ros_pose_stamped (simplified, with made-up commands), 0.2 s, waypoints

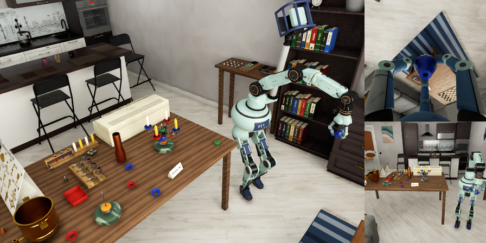R 614 113 248, 0 0 -100, 75 66 0, 43, tips 0 -30 146, 27 15 146, -25 13 146. Base. Camera 1509 -1275 1230, -80 31 -52, 40 92 -6
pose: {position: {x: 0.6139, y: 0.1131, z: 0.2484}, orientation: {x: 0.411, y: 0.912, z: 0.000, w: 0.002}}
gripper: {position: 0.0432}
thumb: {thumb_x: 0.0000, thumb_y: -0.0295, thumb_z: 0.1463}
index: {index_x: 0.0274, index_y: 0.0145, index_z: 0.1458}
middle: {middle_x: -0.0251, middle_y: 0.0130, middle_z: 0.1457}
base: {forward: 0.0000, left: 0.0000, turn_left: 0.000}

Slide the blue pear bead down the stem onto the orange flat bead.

pose: {position: {x: 0.6129, y: 0.1128, z: 0.2493}, orientation: {x: 0.411, y: 0.912, z: 0.000, w: 0.003}}
gripper: {position: 0.0283}
thumb: {thumb_x: -0.0010, thumb_y: -0.0147, thumb_z: 0.1413}
index: {index_x: 0.0162, index_y: 0.0054, index_z: 0.1416}
middle: {middle_x: -0.0121, middle_y: 0.0021, middle_z: 0.1398}
base: {forward: 0.0335, left: 0.0007, turn_left: -0.024}
